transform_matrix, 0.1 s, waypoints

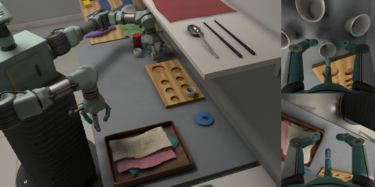R 461 60 114, 0 0 -100, -76 64 0, 50, tips 0 -33 147, 29 16 146, -29 17 146. L 255 701 42, 6 16 -99, 34 92 17, 62, tips 0 39 146, 33 -19 146, -33 -20 146. Base. Camera 1114 -369 899, -52 55 -65, 76 64 -6
right matrix: -0.645 -0.764 -0.001 0.461 -0.764 0.645 0.000 0.060 0.000 0.001 -1.000 0.114; gripper: 0.050; thumb: 0.000 -0.033 0.147; index: 0.029 0.016 0.146; middle: -0.029 0.017 0.146
left matrix: -0.938 0.342 0.056 0.255 0.347 0.925 0.157 0.701 0.002 0.166 -0.986 0.042; gripper: 0.062; thumb: 0.000 0.039 0.146; index: 0.033 -0.019 0.146; middle: -0.033 -0.020 0.146
base: 0.000 0.000 0.000

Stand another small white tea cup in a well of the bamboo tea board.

right matrix: -0.645 -0.764 -0.001 0.461 -0.764 0.645 0.000 0.060 0.001 0.001 -1.000 0.114; gripper: 0.051; thumb: 0.000 -0.033 0.146; index: 0.028 0.016 0.146
left matrix: -0.934 0.351 0.065 0.254 0.357 0.920 0.159 0.701 -0.004 0.171 -0.985 0.040
